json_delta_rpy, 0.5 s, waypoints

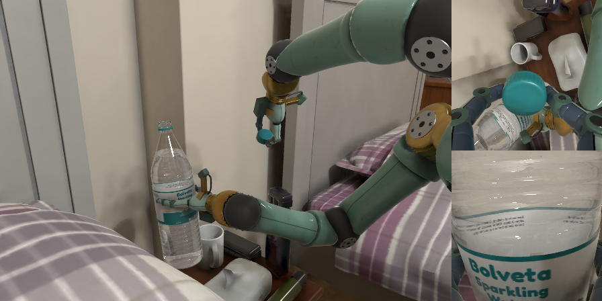R 580 -261 280, 76 -65 -9, -65 -76 -1, 78, tips 0 -44 96, 0 45 96. L 399 -233 411, 10 -49 -87, -34 80 -49, 24, tips 0 16 96, 0 -19 96. Camera 504 416 605, -4 -95 -32, -100 4 0

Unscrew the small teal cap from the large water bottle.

{"right": {"position": {"x": 27.4, "y": -57.0, "z": -6.4}, "rotation": {"roll": 6.8, "pitch": -7.7, "yaw": -6.3}, "grip": 0.76, "thumb": {"thumb_x": 0.0, "thumb_y": 51.9, "thumb_z": -11.6}, "index": {"index_x": 0.0, "index_y": -61.5, "index_z": -18.8}}, "left": {"position": {"x": -0.2, "y": 0.3, "z": 0.2}, "grip": 0.12, "thumb": {"thumb_x": 0.0, "thumb_y": -27.3, "thumb_z": -15.9}, "index": {"index_x": 0.0, "index_y": 38.9, "index_z": -28.9}}}
